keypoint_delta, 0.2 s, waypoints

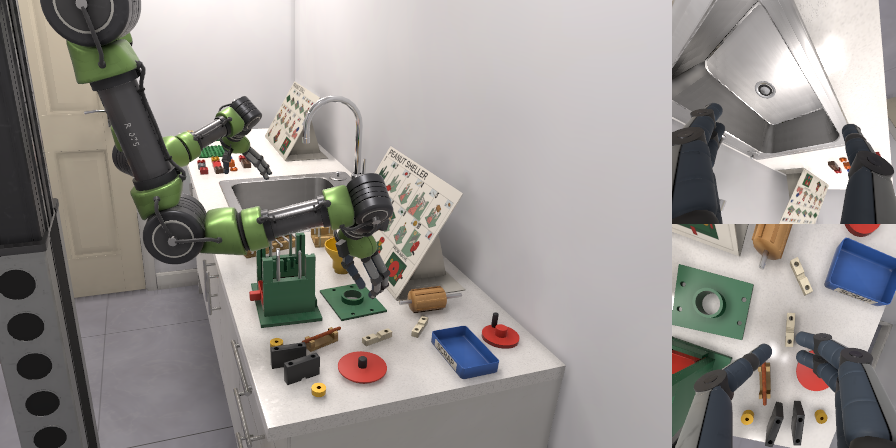R 83 581 1034, 27 96 11, 66 -9 -75, 26, tips 0 -22 146, 12 21 147, -12 21 147. L -268 560 1708, 21 91 36, -93 7 36, 126, tips 0 75 145, 12 -74 147, -12 -74 147. Base. Camera 709, 1 39 92, 100 -3 0

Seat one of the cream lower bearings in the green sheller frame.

R547537505450507478446511463t500500500i500500500m500501500 L500500500 B500500500
